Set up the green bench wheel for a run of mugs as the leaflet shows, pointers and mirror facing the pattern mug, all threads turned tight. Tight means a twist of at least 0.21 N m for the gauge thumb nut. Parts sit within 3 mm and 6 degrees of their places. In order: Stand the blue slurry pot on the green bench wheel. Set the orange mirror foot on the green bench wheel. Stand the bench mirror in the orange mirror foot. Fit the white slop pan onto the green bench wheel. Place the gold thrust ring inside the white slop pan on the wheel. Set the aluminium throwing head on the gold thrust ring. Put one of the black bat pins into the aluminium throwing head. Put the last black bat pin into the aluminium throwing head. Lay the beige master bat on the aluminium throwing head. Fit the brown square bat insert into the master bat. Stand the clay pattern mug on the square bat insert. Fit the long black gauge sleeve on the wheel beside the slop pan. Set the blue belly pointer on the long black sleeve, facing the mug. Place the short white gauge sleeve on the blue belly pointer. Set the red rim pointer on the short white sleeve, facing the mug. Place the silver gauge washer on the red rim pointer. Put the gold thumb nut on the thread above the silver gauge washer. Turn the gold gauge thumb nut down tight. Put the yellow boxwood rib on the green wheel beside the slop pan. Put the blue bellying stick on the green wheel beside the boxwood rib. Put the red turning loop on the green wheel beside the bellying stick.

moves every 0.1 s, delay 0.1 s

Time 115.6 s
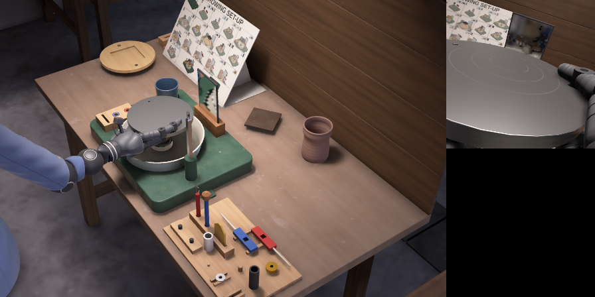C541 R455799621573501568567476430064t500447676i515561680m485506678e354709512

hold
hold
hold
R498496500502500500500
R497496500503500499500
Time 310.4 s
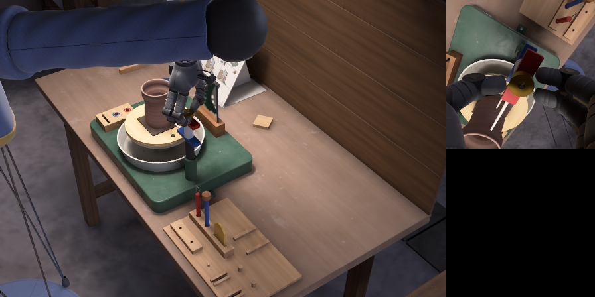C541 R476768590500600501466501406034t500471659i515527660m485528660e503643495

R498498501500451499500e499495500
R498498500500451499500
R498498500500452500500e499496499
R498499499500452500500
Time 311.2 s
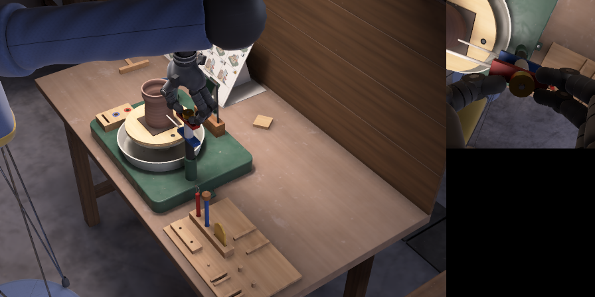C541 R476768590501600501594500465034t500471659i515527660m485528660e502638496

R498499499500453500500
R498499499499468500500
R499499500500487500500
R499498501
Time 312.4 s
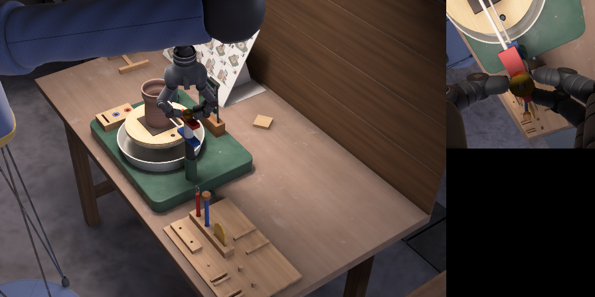C541 R476768590501600501599499511025t500476659i515523660m485523660e502636497

Rt500499499i500499500m500499500
Rt500506497i500497498m500497498
Rt500511495i500494497m500494497
R498499500500501500500t500513494i500492496m500491496
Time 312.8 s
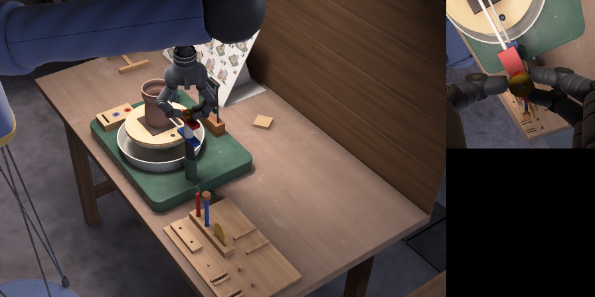C541 R476768590501600501599499511023t500475658i515521659m485521660e502636497

R498498501500516500500i500492496
R499498501500536500500t500512495i500490496m500490496
R499498501500546500500t500511495e501507496
R499498501500549500500
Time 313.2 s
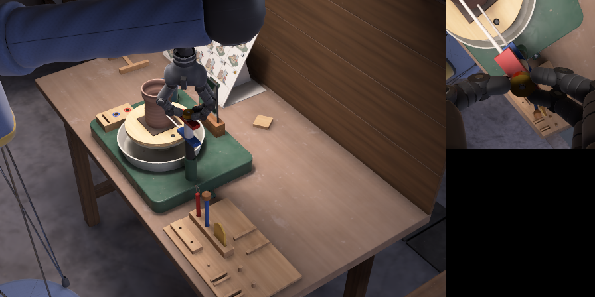C541 R476768590501600501597500476021t500477658i515520659m485520659e502638496

R499498501500549500500t500510496i500492497m500492497
R499498501500549500500e501508495
R499499501500548500500t500509496i500493497
R499499500500548500500e500504497
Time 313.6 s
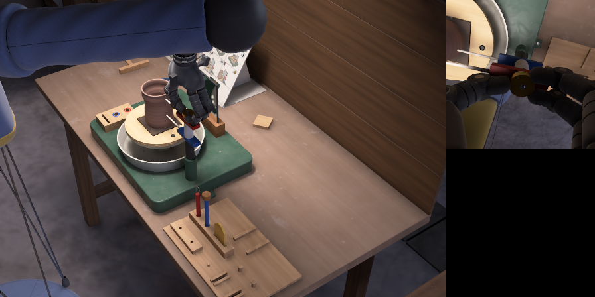C541 R476768590501600501556500417021t500477658i515520660m485520660e503641496

R499499500500549500500t500508496m500493497
R499499500500549500500
R499499500500549500500i500494497e501508495
R499499500500549500500
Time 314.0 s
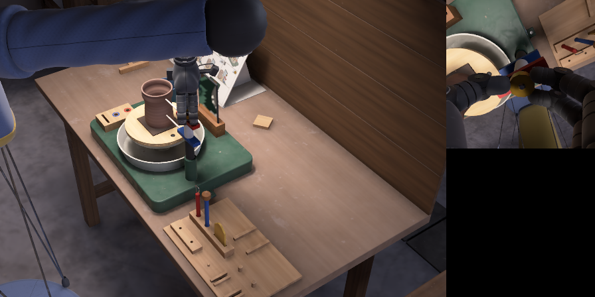C541 R476768590501600501477501403021t500477658i515520659m485520660e503643495

R498499500500548500500e501506494
R498499500500548500500
R498499500500549500500
R498499500500549500500e500506496
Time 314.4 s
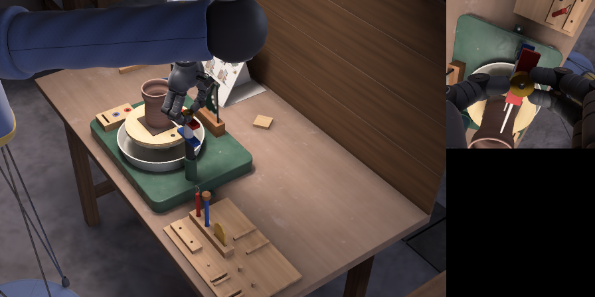C541 R476768590500600501418501443021t500476658i515520659m485520660e503646494

R498499500500548500500
R498498500500548500500
R498499500500549500500e500506496
R498499500500549500500
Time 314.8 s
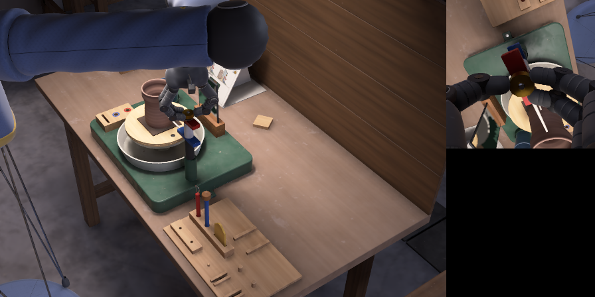C541 R477769590500600501401500512021t500476658i515520659m485520660e503647493

R498498501500549500500
R498499500500548500500e500506496
R498499501500547500500
R498498501500547500500
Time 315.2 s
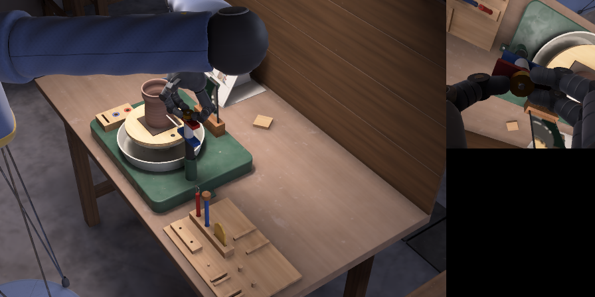C541 R476769590500600501427500569021t500476658i515520659m485520660e504649492

R498499501500547500500e500504497
R498499501500547500500
R498498501500547500500
R498499501500547500500e500507497
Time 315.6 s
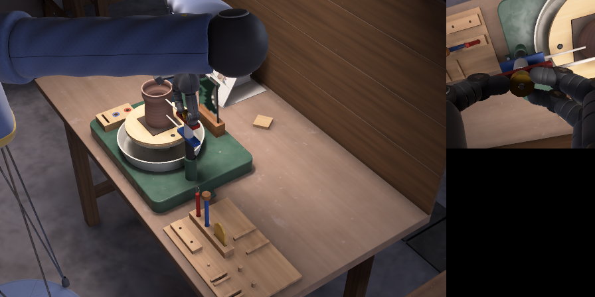C541 R476769590501600501499499600021t500476658i515520659m485520660e504651492

R498499501500547500500
R498498501500546500500e500505497
R498499501500546500500
R498499501500541500500t500506498i500496498m500495498
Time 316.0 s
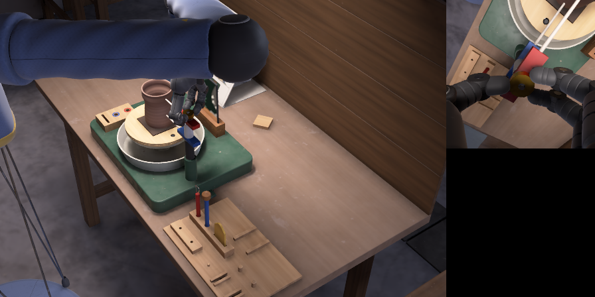C541 R476769590501600501563499578021t500476658i515520659m485520660e504653492

R498498501500524500500t500501500i500499500m500499500e500502495
Rt500499500i500501500m500501500
Rt500498500i500502500m500502500
Rt500497500i500504500m500504500
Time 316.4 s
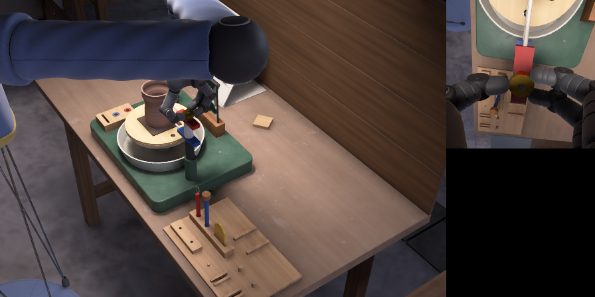C541 R476768590501600501578499562024t500475659i515521660m485521660e504653492

R498499501500500500500t500495500i500505500m500506500
Ri500505500
R499499500t500498500
Ri500502500
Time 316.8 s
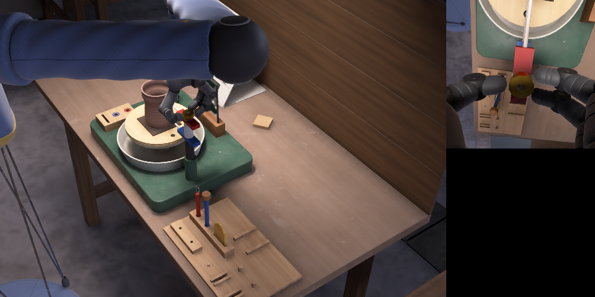C541 R476769590501600501578499562034t500470659i515526660m485527660e504653492

Rt500501500
R498499500500494500500
R498499500500477500500
R499499500500461499500e499497499
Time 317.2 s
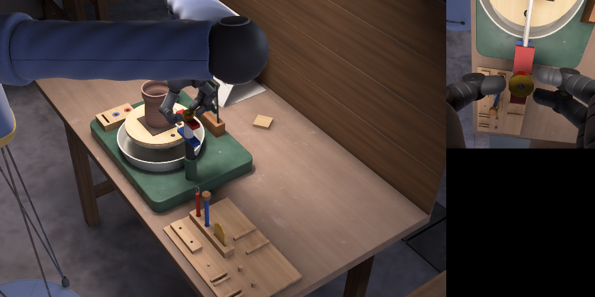C541 R476769590500600501568499573034t500471659i515527660m485527660e504654491

R499498500500454499500
R499498501500453500500
R499498500500453500500e499497498
R499499500500453500500
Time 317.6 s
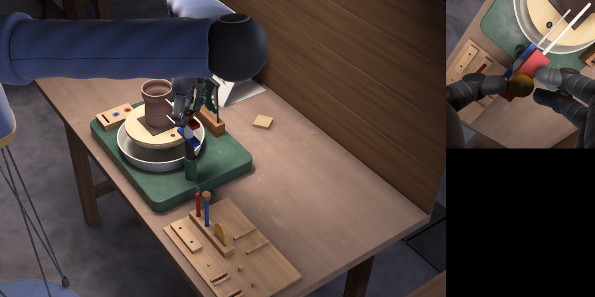C541 R476769590500600501513499599034t500471659i515527660m485527660e504652492

R499498501500454499500
R499499500500454499500e499497499
R499498500500453500500
R498498501499453500500e500496500
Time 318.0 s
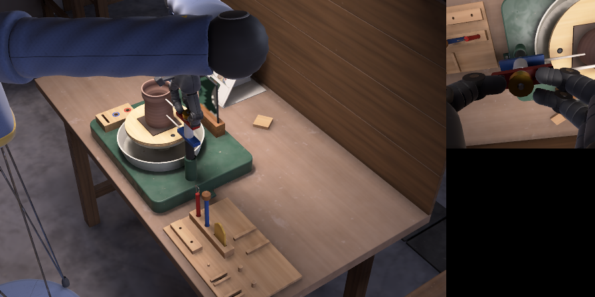C541 R476769590501600501446500584034t500471659i515527660m485527660e504650492

R499499501500453499500
R499499501500452499500e499495501
R499499501500451500500
R498498501500451500500
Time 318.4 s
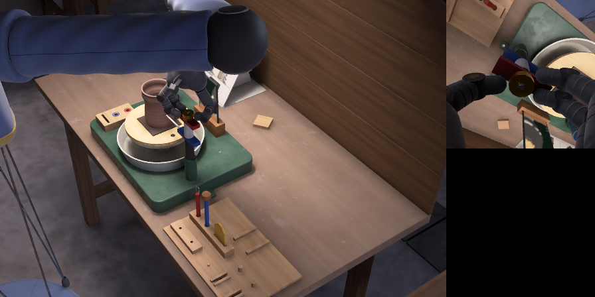C541 R476769590501600501404500527034t500471659i515527660m485527660e504647493

R498499500500452499500e499497500
R499499500500452499500
R498498501500452500500
R498498501500452500500e499496500
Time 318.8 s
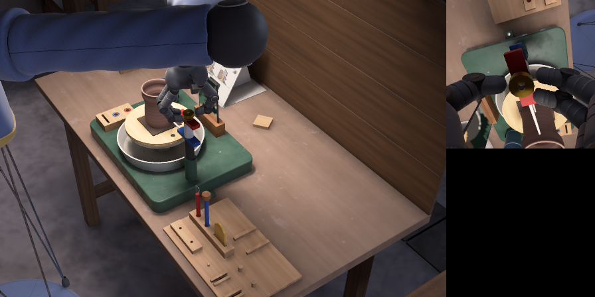C541 R476769590501600501410501456034t500471659i515527660m485527660e503646493

R498498501500451499500
R498498501500451499500e499495501
R498499501500452500500
R498499501500452500500e499496500
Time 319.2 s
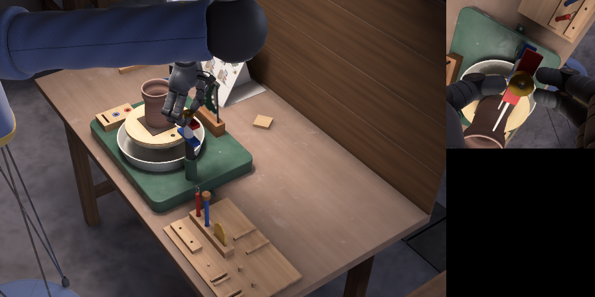C541 R476769590501600501463501407034t500471659i515527660m485527660e503643495

R498499500500451500500
R498498500500451499500
R498498500500452499500e499495499
R498499500500452500500
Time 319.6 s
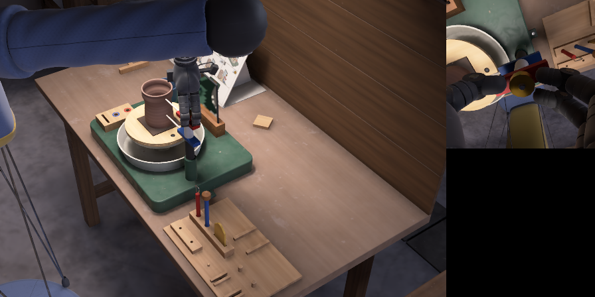C541 R476769590501600501534501406034t500471659i515527660m485527660e503641496

R498499500500451500500
R498499500500451500500e499495499
R498498500500452499500
R498498500500452499500
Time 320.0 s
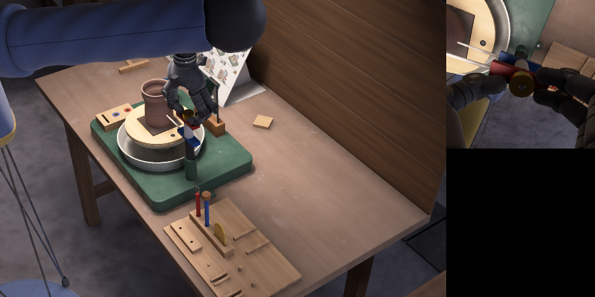C541 R476769590501600501592500461034t500471659i515527660m485527660e502638496

R498499499499452500500e499495500
R499499500499464500500
R499498501500484500500
hold
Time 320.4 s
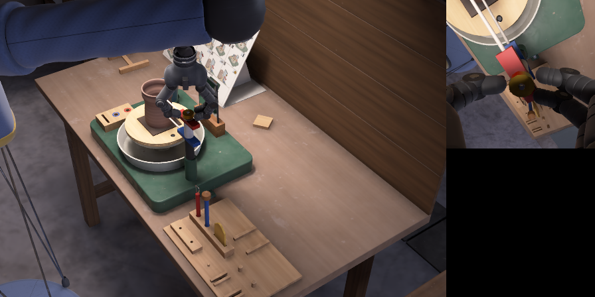C541 R476769590501600500599499511034t500471659i515527660m485527660e502636497

R498498500500500500500
R498499500t500501500m500499500
Rt500505500i500495500m500495500
hold
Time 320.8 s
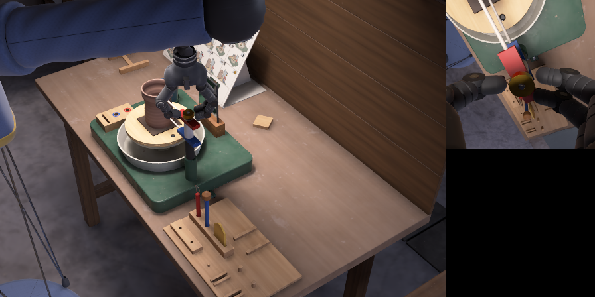C541 R476769590501600501599499511029t500473658i515525660m485525660e502636497

Rt500504500m500495500
Rt500503500i500495500m500495500
Rt500498500i500495500m500495500
Rm500495500
